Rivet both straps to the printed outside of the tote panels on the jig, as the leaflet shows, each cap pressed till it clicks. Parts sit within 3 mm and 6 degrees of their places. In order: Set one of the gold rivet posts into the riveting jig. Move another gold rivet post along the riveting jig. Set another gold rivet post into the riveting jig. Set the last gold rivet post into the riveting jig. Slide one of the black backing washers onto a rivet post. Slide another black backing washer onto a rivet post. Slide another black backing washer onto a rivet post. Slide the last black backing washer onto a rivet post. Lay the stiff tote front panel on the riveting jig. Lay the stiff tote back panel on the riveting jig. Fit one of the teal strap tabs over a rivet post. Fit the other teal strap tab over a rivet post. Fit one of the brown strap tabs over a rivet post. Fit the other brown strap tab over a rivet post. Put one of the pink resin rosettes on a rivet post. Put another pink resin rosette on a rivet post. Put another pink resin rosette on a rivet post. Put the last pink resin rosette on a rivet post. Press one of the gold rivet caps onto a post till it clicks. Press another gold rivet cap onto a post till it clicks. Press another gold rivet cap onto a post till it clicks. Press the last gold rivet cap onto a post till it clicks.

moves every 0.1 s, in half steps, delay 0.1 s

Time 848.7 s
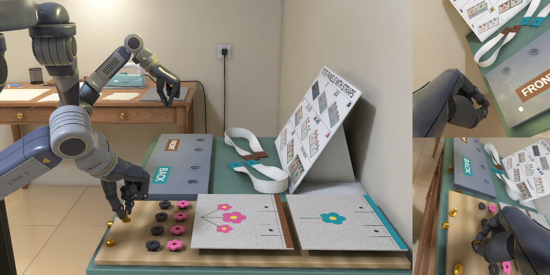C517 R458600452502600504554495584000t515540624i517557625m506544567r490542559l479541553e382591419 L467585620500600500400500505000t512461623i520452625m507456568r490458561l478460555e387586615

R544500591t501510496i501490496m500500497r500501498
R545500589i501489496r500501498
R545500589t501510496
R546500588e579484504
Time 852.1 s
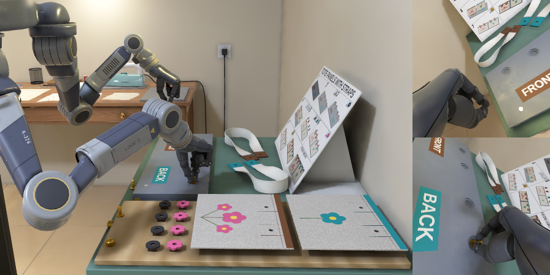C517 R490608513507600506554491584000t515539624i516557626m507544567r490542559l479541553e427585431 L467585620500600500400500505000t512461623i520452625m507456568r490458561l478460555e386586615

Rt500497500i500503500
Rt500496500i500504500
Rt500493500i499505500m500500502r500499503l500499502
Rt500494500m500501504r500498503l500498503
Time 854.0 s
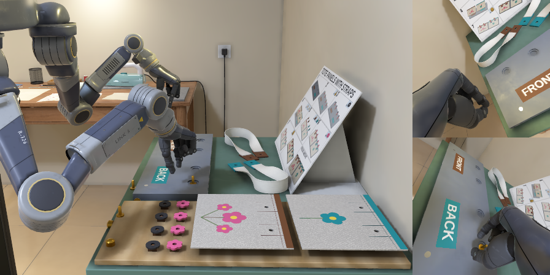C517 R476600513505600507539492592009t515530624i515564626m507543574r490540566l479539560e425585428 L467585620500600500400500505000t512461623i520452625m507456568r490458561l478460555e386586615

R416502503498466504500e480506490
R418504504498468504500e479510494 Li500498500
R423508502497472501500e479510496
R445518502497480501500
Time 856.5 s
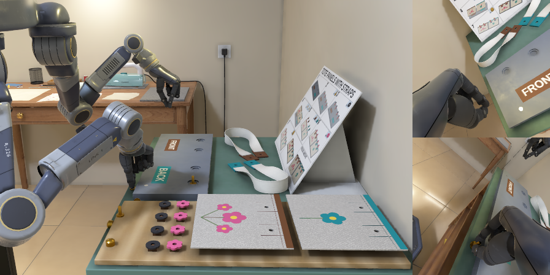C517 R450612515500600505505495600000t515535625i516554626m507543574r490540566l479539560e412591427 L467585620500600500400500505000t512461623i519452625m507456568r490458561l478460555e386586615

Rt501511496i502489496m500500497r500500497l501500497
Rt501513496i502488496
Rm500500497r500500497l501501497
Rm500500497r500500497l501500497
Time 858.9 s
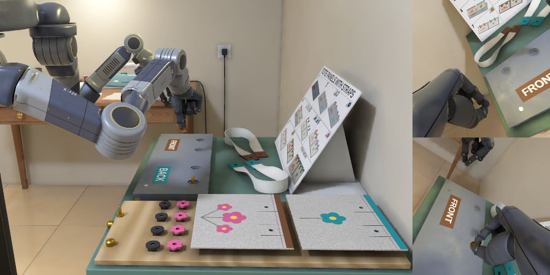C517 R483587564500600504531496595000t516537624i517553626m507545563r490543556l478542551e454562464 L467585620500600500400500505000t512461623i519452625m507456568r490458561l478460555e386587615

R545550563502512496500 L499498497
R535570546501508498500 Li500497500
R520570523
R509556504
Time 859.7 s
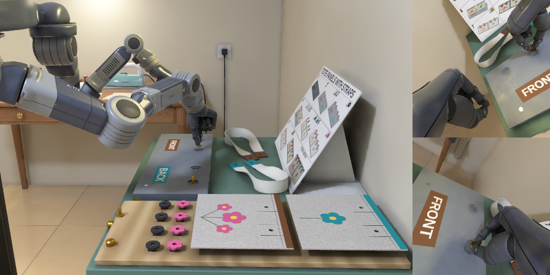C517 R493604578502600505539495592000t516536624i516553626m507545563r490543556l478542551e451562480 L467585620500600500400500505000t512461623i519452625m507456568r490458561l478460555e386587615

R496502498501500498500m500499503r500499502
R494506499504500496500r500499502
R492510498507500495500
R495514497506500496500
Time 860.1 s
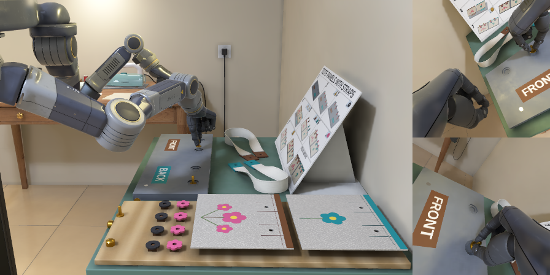C517 R492605578504600507539492592000t516536624i516554626m507544566r490542559l479541553e451563479 L467585620500600500400500505000t512461623i519452625m507456568r490458561l478460555e386587615

R496514498
R496512498
R498508499
R501504498
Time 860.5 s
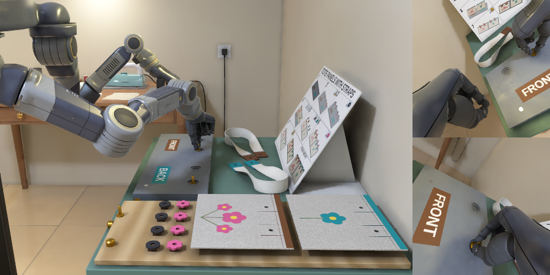C517 R492608578505599509539490592000t516536624i516554626m507544566r490542559l479541553e450566478 L467585620500600500400500505000t512461623i519452625m507456568r490458561l478460555e386586615

R504500496
R504500496
R504498496t501504499i501495499l500500501 Li500498500
Rt500501500i500498500l500500501
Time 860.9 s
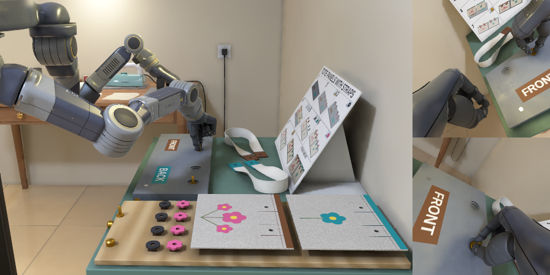C517 R493608578505599509539490592000t516536624i516554626m507544566r490542559l479541553e450566478 L467585620500600500400500505000t512461623i519452625m507456568r490458561l478460555e386586615

Rt500499500i500501500l500500499
Rt500498500i500502500l500500499
Rt500497500i499507501
Rt500497500i499507500
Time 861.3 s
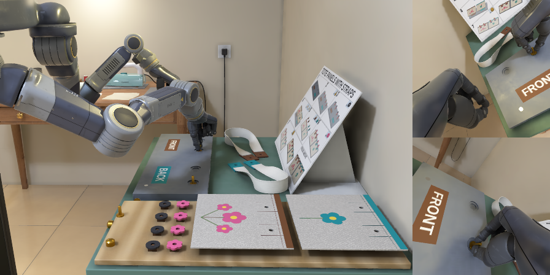C517 R494608578505599509539490592000t516534624i517553626m507544566r490541559l478540553e450566478 L467585620500600500400500505000t512461623i519452625m507456568r490458561l478460555e386586615

Rt500493500i498514500m500500504r500500502l500500502
Rt499496500m500500506
Rt499499500m500500506l501498503
Ri500501499m499500502r500500502l501498503
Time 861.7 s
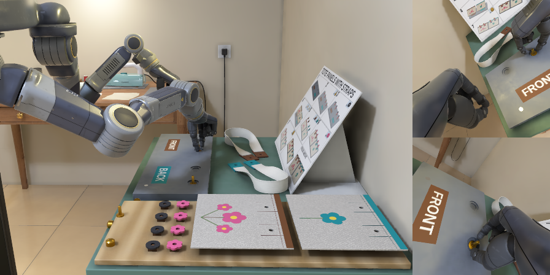C517 R494608578505599509539490592011t515528624i515565626m507544571r490541561l478540555e450566478 L467585620500600500400500505000t512461623i519452625m507456568r490458561l478460555e386586615

Rt500501500m499500502l501499503
Rr500500502l500500502
Rr500500502l500500502
hold
Rr500500502
R497494496r500499501
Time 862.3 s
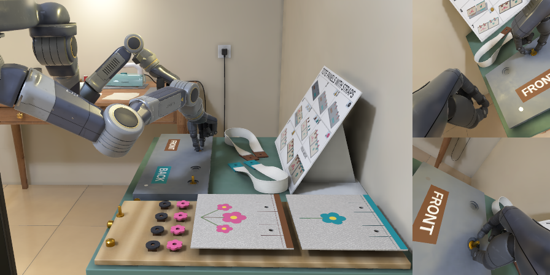C517 R494608578505599509539490592010t515529624i515565626m506544574r490541564l479538559e450566478 L467585620500600500400500505000t512461623i519452625m507456568r490458561l478460555e386586615

R495476493r500499501
R492456485500498500500r500499501e513486484
R482454455500496500500e512494454 Li500497500
R470460427500494500500
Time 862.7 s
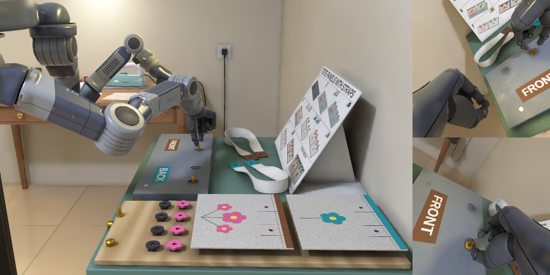C517 R492602575505599509538490592010t515529624i515565626m506544574r490540566l479538559e451565476 L467585620500600500400500505000t512461623i519452625m507456568r490458561l478460555e387587615

R461474411499492502500
R460488406497492501500
R458496405497492501500
R457500407499490502500e471528423
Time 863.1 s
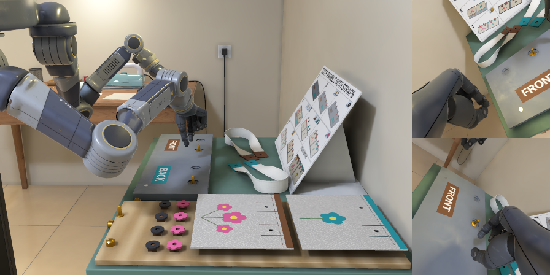C517 R485597555505600509533490594010t515529624i515565626m506544574r490540566l479538559e449570459 L467585620500600500400500505000t512461623i519452625m507456568r490458561l478460555e386586614

R459500408498490504500
R460500406496490503500
R458500405497490501500
R461500404497490501500
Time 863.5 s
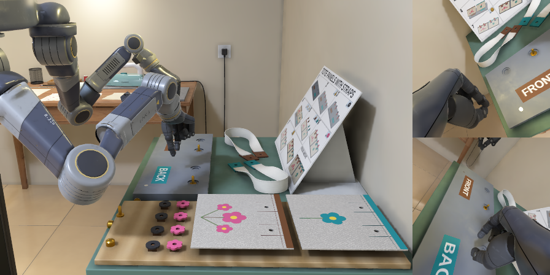C517 R476597535504600508526491596010t515529624i515565626m506544574r490540566l479538559e441577442 L467585620500600500400500505000t512461623i519452625m507456568r490458561l478460555e386586615

R460500406498490504500e446518437
R460500406499490502500e443516440
R460500406497490501500
R460500406496490503500
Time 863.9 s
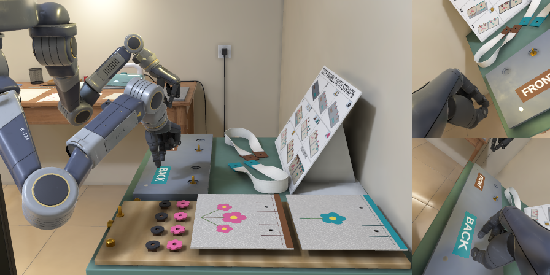C517 R467597514503600508519492598010t515529624i515565626m506544574r490540566l479538559e428582428 L467585620500600500400500505000t512461623i519452625m507456568r490458561l478460555e386587615

R460500406498492504500
R460500406499492502500
R458500405497490501500e427506468
R460502406497490501500e430500470
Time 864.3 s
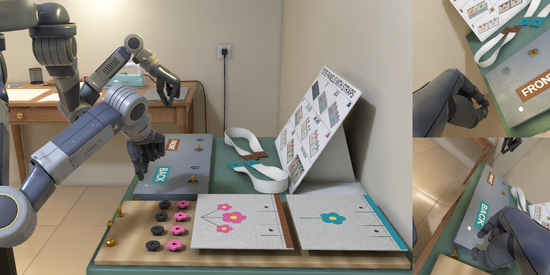C517 R459597493502600507513493599010t515529624i515565626m506544574r490540566l479538559e412586419 L467585620500600500400500505000t512461623i519452625m507456568r490458561l478460555e387587615

R461504407499490502500 Li500498500
R463506412499490502500
R471514437
R483520462496496503500
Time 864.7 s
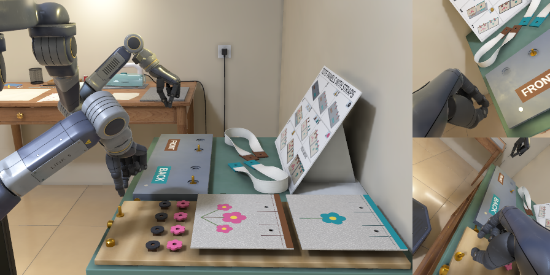C517 R451598474501600506506494600010t515529624i515565626m506544574r490540566l479538559e395588415 L467585620500600500400500505000t512461623i519452625m507456568r490458561l478460555e387587615

R491514482
hold
R498500499500500500500
hold
R498502499
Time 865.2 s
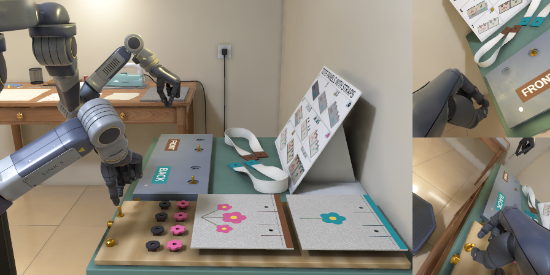C517 R449601471500600505505495600010t515529624i515565626m506544574r490540566l479538559e391588415 L467585620500600500400500505000t512461623i519452625m507456568r490458561l478460555e387587615

R500514500
R500526500
R500530500
R497528501
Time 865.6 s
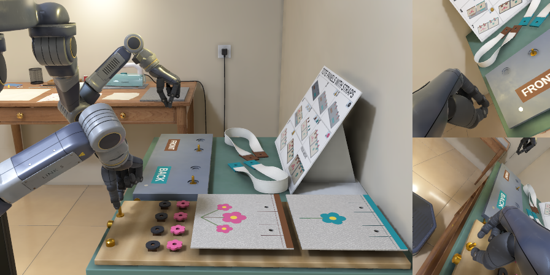C517 R450604471500600505505495600010t515529624i515565626m506544574r490540566l479538559e389590416 L467585620500600500400500505000t512461623i519452625m507456568r490458561l478460555e387587615

R497516501
hold
hold
Rt500504500i500495500
Ri500494500
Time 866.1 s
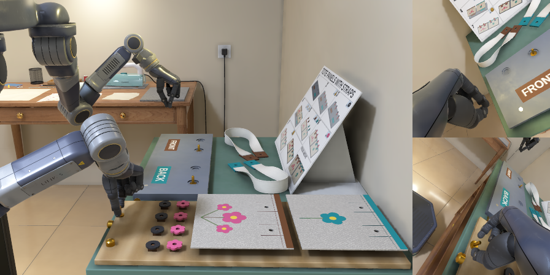C517 R450608471500600505505495600010t515529624i515565626m506544574r490540566l479538559e388591418 L467585620500600500400500505000t512461623i519452625m507456568r490458561l478460555e387587615

Rt500504500i501494500 Li500497500
Rt500504500i501494500
Rt500504500i501494500
Rt500504500i501494500
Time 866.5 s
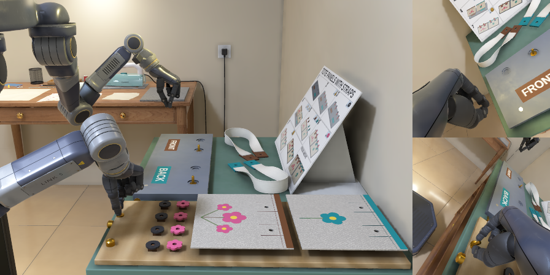C517 R450608471500600505505495600002t515534624i516558626m506544574r490540566l479538559e388591418 L467585620500600500400500505000t512461623i519452625m507456568r490458561l478460555e387587615

Rt500504500
Rt500503499i500495498
Rt501508497i501491496m500500498r500500498l500501498
Rt501510496i502489495m500500497r500500497l501500497
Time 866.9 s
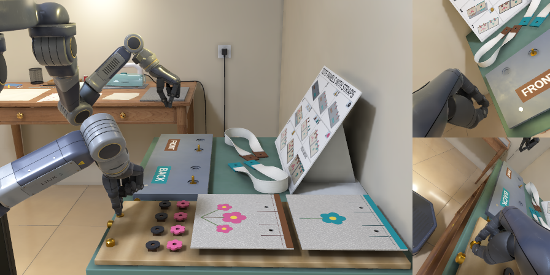C517 R449608471500600505505495600000t515536625i516554626m506544574r490540566l479538559e388591418 L467585620500600500400500505000t512461623i519452625m507456568r490458561l478460555e387587615

Rt501511496i502490496l501501497
Ri502489497m501500497r500500497l501501497
Rm501500497r500500497
Ri501488496m500500497l500500498
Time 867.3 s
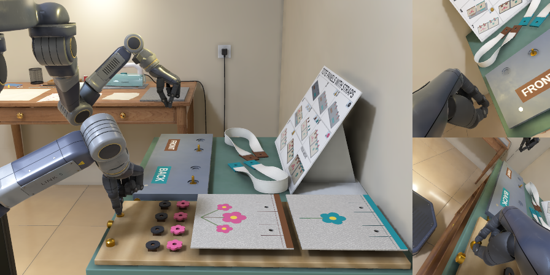C517 R450608471500600505505495600000t515537624i517554626m506544571r491540563l479540556e388591418 L467585620500600500400500505000t512461623i519452625m507456568r490458561l478460555e387587615

Rt502510497m500500497r499500497l500500498
R498496499
R501480503i502490496m500500497r500501497l500501498
R507462513
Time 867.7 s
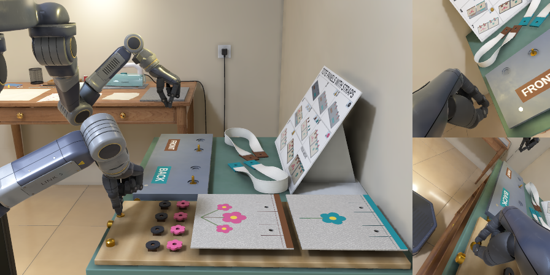C517 R450608471500600505505495600000t515537624i516553626m506544567r490540559l479540553e388591418 L467585620500600500400500505000t512461623i519452625m507456568r490458561l478460555e387587615

R523464538m500500497l500501499
R539474564m500501498r499501499l500501499e580478491
R547486580t502512497i501489496e588478499
R548494582m500501499r500501499
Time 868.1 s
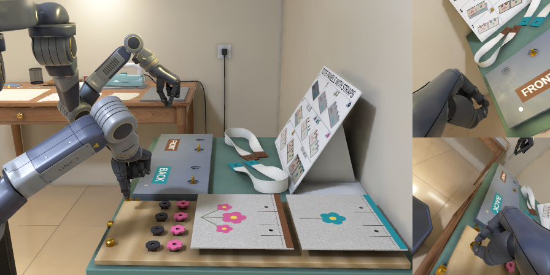C517 R455601479500600505505495600000t515537624i517553626m506544563r490541557l479541551e400587415 L467585620500600500400500505000t512461623i519452625m507456568r490458561l478460555e387586615

R548498582t502512496r500501499 Li500498500
R548498582i502488495r500502499
R550500583
R550500583
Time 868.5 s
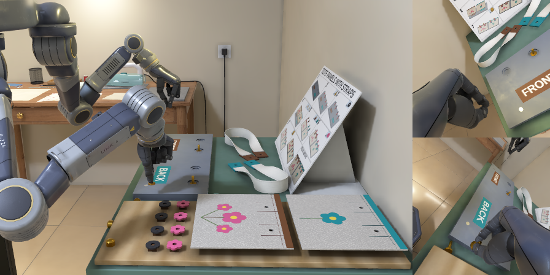C517 R466600498500600504505496600000t515538624i516554626m506545563r490542556l478542551e420583420 L467585620500600500400500505000t512461623i519452625m507456568r490458561l478460555e387586615

R548500582e570472544
R549500580e566470546
R549502580e562472555
R549502580e556472562
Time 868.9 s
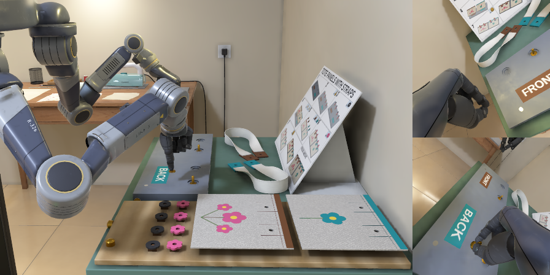C517 R477600517500600505505495600000t515538624i516554626m506545563r490543556l478542551e436576431 L467585620500600500400500505000t512461623i519452625m507456568r490458561l478460555e386587615

R550502579e550470565
R546506574
R533514555
R519520529
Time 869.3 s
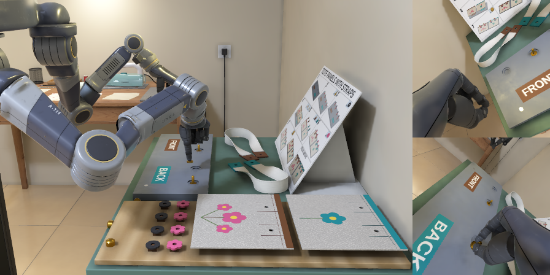C517 R488600535499600505505495600000t515538624i516554626m506545563r490543556l478542551e448570445 L467585620500600500400500505000t512461623i519452625m507456568r490458561l478460555e386586615

R507514508
R501506498
hold
hold
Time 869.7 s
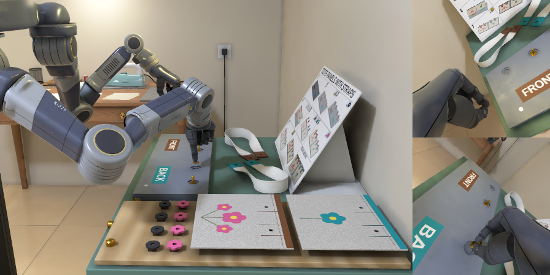C517 R491603540500600505505495600000t515538624i516554626m506545563r490543556l478542551e449570449 L467585620500600500400500505000t512461623i519452625m507456568r490458561l478460555e386587615

R496506496504500497500
R492512494509500496500
R494514495
R497514496
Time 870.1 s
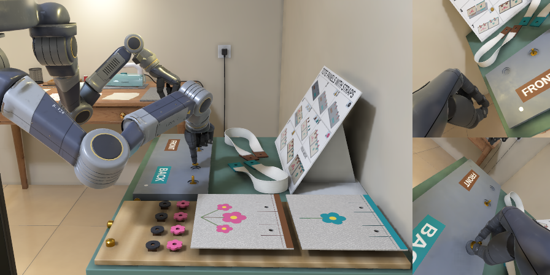C517 R490605539502600508505492600000t515538624i516554626m506545563r490543556l478542551e447572448 L467585620500600500400500505000t512461623i519452625m507456568r490458561l478460555e386587615

R498512499
R498508499 Li500497500
R501504498
R504502497
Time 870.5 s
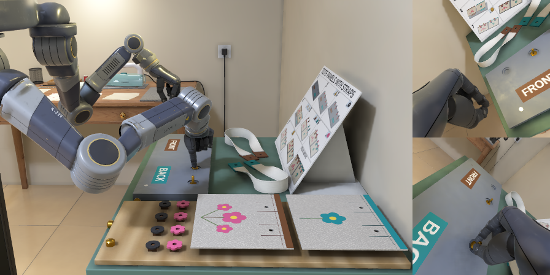C517 R490608539502600509505491599000t515538624i516554626m506545563r490543556l478542551e446574448 L467585620500600500400500505000t512461623i519452625m507456568r490458561l478460555e386587615

R505500498
R505498498t502508497i501491497
Rt501503499i501497499
Rt500499500i500501500
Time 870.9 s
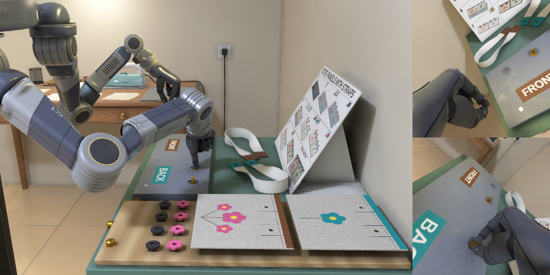C517 R491608539502600509505491599000t515537624i516554626m506545563r490543556l478542551e446573448 L467585620500600500400500505000t512461623i519452625m507456568r490458561l478460555e386587615

Rt500498500i500502500
Rt499497500i499503500
Rt500496500i499504500
Rt500494500i499508500m500499505r500498503l500499504
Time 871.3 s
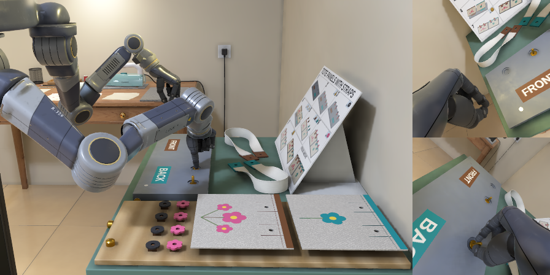C517 R492608539502600509505491599001t515535624i516556626m506545563r490543556l478542551e446573448 L467585620500600500400500505000t512461623i519452625m507456568r490458561l478460555e386587615

Rt500496500m500499504r500499503l500499503
Rm500499507r500498506l501498506
Rm500501504r500499504l500499503
Rm500501504r500500502l500500503
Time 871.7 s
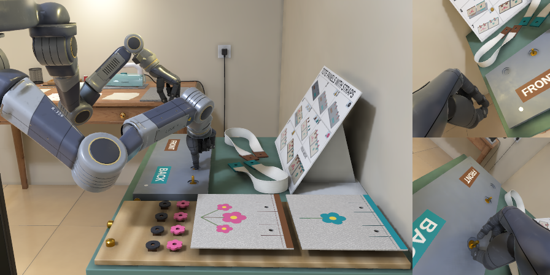C517 R492608539502600509505491599009t515530624i515563626m507544568r490542560l478540555e446573448 L467585620500600500400500505000t512461623i519452625m507456568r490458561l478460555e386587615

Rm500500502r500500502l500500502
Rm500500502
Rr500500502
Rm500500502r500500502l501500501
R499494497
R497476496
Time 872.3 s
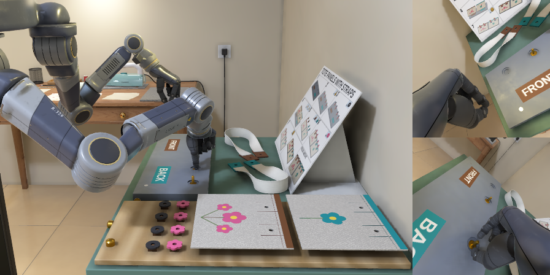C517 R491608539502600509505491599010t515529624i515564626m507545573r490541564l478539559e446573448 L467585620500600500400500505000t512461623i519452625m507456568r490458561l478460555e386587615

R496458494m499499501r500499501
R496454494 Li500498500
R498458495e513478496
R497474496
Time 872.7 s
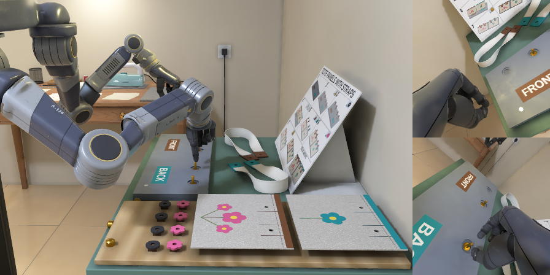C517 R491601538502600509505491599010t515529624i515564626m506544574r490540566l479539559e448571447 L467585620500600500400500505000t512461623i519452625m507456568r490458561l478460555e386587615

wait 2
Ri500501500
Rt500495501i499506501
Rt500483503i499520502
Rt500469501i499531500
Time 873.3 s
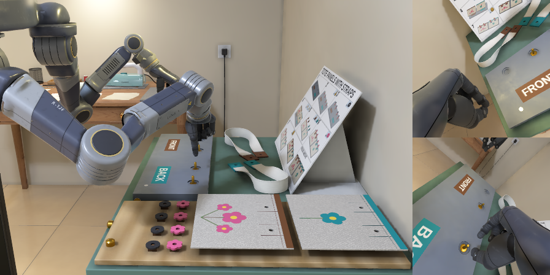C517 R491598538502600509505491599011t515528624i515565626m506543574r490540566l479539559e449569447 L467585620500600500400500505000t512461623i519452625m507456568r490458561l478460555e386586615

Rt500466498i500530498
Rt501475496i501522496
hold
hold
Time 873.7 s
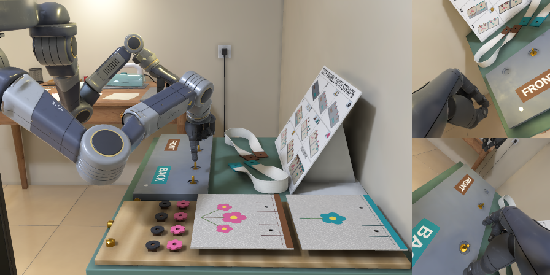C517 R491598538502600509505491599065t515492624i515601625m506543574r490540566l479539559e449569447 L467585620500600500400500505000t512461623i519452625m507456568r490458561l478460555e386586615

hold
R492498489500508500500t500508501i500496501
R484500479500518500500t500516501i500489502
R473500469499526502500t500515498i500488501
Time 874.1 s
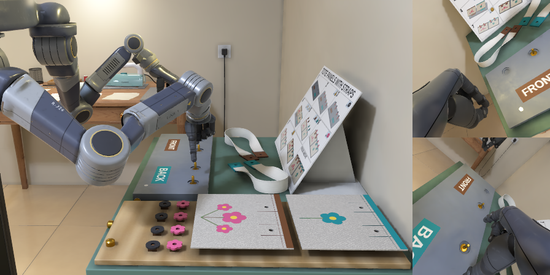C517 R491598537502600509507491599069t516490624i515604624m506543574r490540566l479539559e448569446 L467585620500600500400500505000t512461623i519452625m507456568r490458561l478460555e386586615

R470500462499532502500t499512493i499487495
R468502462499534502500t500512486i500489490
R468502462498536504500t501510485i501487483
R468502462498536504500t501511489i501489487e466520470
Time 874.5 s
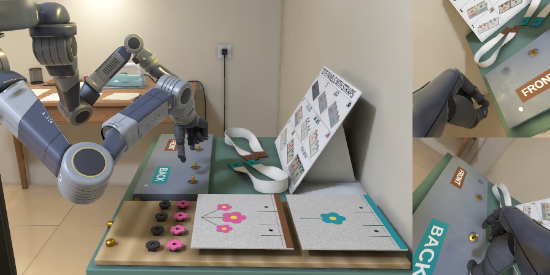C517 R485598530503600508530492595040t515510617i515586620m506543574r490540566l479539559e441576438 L467585620500600500400500505000t512461623i519452625m507456568r490458561l478460555e386586615

R468502462497534501500t501511495i501490493
R467502459497534501500t501511499i501491499
R469500460498534504500t500504500i500499500
R469500460498534504500t499500499i500498499m501500499r500500499l500500499
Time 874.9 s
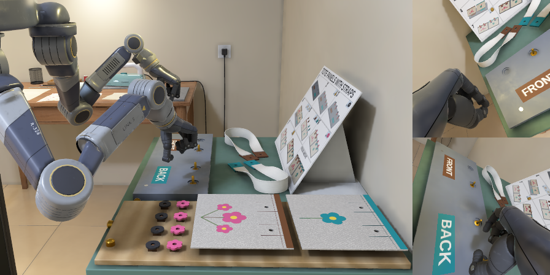C517 R478599521504600506555493583019t517524607i517571608m506543574r490540566l479539559e432581432 L467585620500600500400500505000t512461623i519452625m507456568r490458561l478460555e386586615

R469502460496536503500t500500499i501495500m501500500r499500500l500500501
R468502462496536503500t501501500i501495500r500500501
R468502462496534503500t501503500i501495500r500500501
R469502460498534504500t501503500e467520499
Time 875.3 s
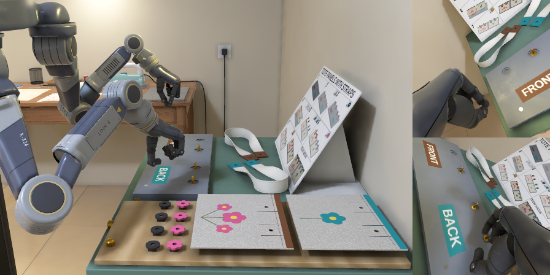C517 R472599512503600504576495565015t517525606i517567608m507543574r490540566l479539560e423587431 L467585620500600500400500505000t512461623i519452625m507456568r490458561l478460555e386586615

R469502460499534502500t500503500e467518499
R469502460497534501500t500501500i500498500r500500499l500500499 Li500497500
R468504462496536503500t500501500i499500500
R468508462496536503500i500498500
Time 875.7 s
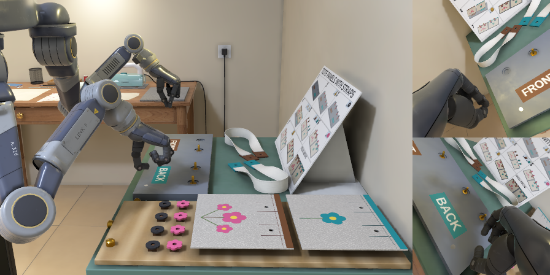C517 R465600503502600502591497542010t517529606i518564607m507543574r490540566l479539560e414592431 L467585620500600500400500505000t512461623i519452625m507456568r490458561l478460555e387587615

R469512460496534503500i500501500
R470528461498534504500e445516502
R472544466498530504500e440510490
R482548478497518501500
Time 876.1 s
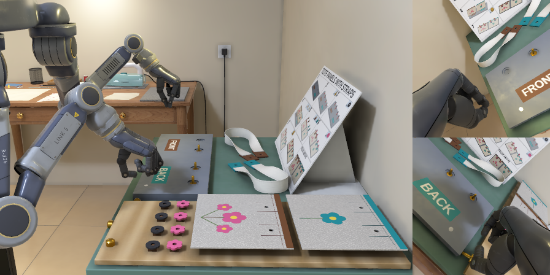C517 R458603495501600501599499515010t518529606i518564607m507543574r490540566l479539559e403597432 L467585620500600500400500505000t512461623i519452625m507456568r490458561l478460555e387586615

R493544492
R496528498
R498508499500500500500
hold
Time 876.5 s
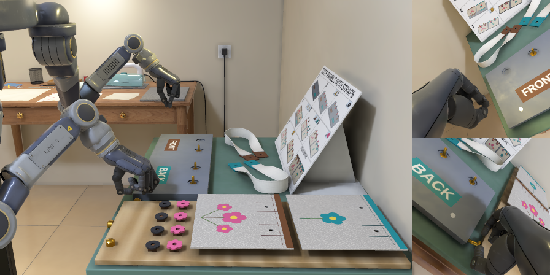C517 R456612492500600500600500507010t518529606i518565607m507543574r490540566l479539559e397596427 L467585620500600500400500505000t512461623i519452625m507456568r490458561l478460555e387586615

hold
R496500498
hold
R499506502
R498518508
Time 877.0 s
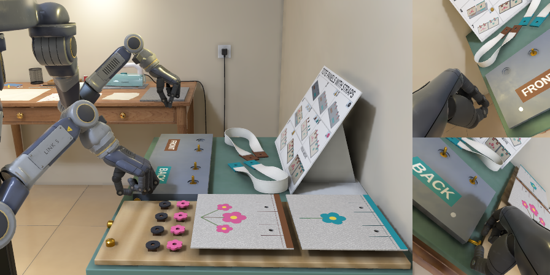C517 R456612492500600500600500507010t518529606i518565607m507543574r490540566l479539559e397595427 L467585620500600500400500505000t512461623i519452625m507456568r490458561l478460555e387586615

R496526507
R498526504
R498520499
hold
